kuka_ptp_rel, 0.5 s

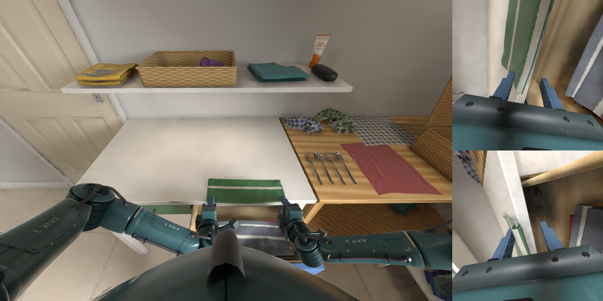R joints 45 51 -108 111 -31 -67 25, 424 -219 815, 86 0 -50, -50 -1 -86, 51. L joints 55 18 -120 101 -13 -88 30, 425 57 815, 87 2 -50, -50 -1 -87, 50. Torso joints 470. Base. Head 0 43. Camera 112 0 1403, 73 0 -68, 0 -100 0

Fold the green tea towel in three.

R: PTP_REL {A1 -0.53, A2 -0.46, A3 0.08, A4 -0.87, A5 -0.35, A6 -0.05, A7 0.51}
L: PTP_REL {A1 -0.39, A2 -0.15, A3 -0.10, A4 -0.65, A5 -0.29, A6 0.29, A7 0.25}
